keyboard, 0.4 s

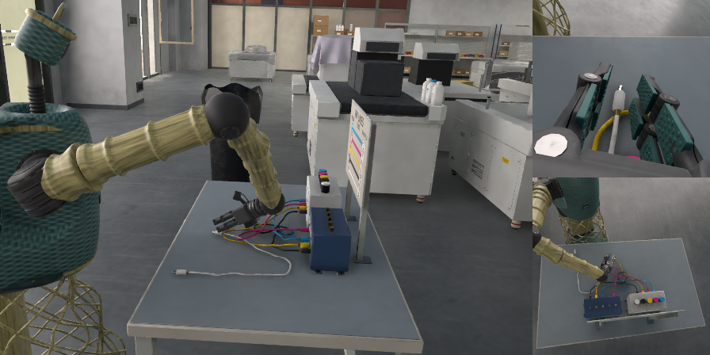R -132 669 1557, -74 53 41, 49 1 87, 32. Base. Camera 726, 1 30 95, 100 -3 0

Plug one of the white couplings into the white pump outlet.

> f5 w4 q2 l1
